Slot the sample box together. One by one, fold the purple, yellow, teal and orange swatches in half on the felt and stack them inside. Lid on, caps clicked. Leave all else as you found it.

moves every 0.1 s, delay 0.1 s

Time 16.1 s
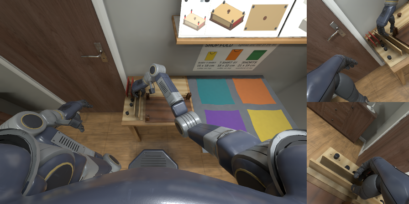C560 R476659350500600500400500499016t515532625i521563625m504563625r488563622l472565609e537618286 L422623297500600500500500400096t515512623i521394624m504394625r487393622l472396602e452634245 E500560

R501514501
R500514500
R501514499
R501512499
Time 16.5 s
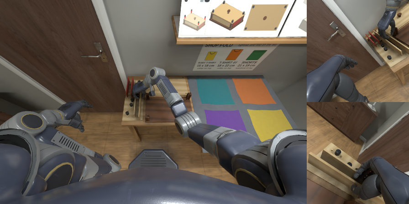C560 R476665351500600500400500499016t515532624i521562625m504563625r488563622l472565609e537618286 L422623297500600500500500400096t515512623i521394624m504394625r487393622l472396602e452634245 E500560

R501508499
R502508498
R502508498
hold
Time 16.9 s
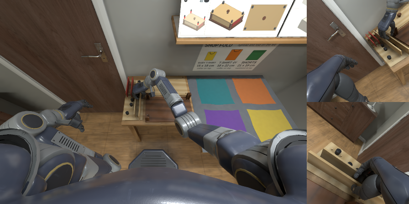C560 R476666352498600501400498499015t515532624i521562625m504561624r488563622l472565609e536619287 L421623297500600500500500400096t515512623i521394624m504394625r487393622l472396602e451634245 E500560

Rm499503502
hold
R503506498m499504502
R503505499
R503503499m500504502
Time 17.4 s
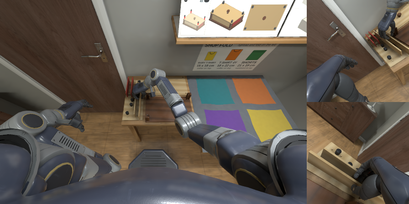C560 R476666352498600501400498499015t515532624i521562625m504561625r488563622l472565609e537619287 L421623297500600500500500400096t515512623i521394624m504394625r487393622l472396602e452634245 E500560

R502502499
R502502499499500498500
hold
hold
